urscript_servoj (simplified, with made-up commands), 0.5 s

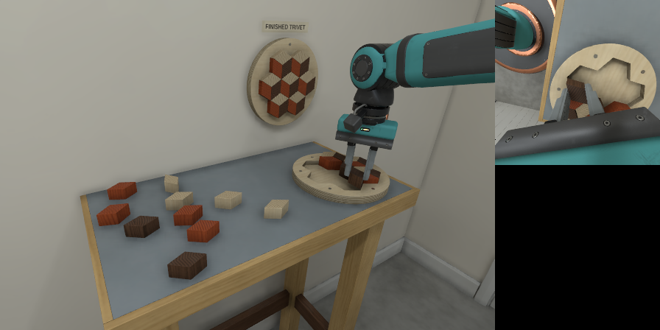R joints -7 -22 125 0 77 53, 421 46 52, 0 0 -100, 71 70 0, 29. Camera -51 461 342, 85 -28 -44, -30 -95 2
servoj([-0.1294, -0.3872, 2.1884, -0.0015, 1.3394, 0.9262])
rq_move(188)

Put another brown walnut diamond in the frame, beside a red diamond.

servoj([-0.1270, -0.3835, 2.2121, -0.0014, 1.3143, 0.9175])
rq_move(153)
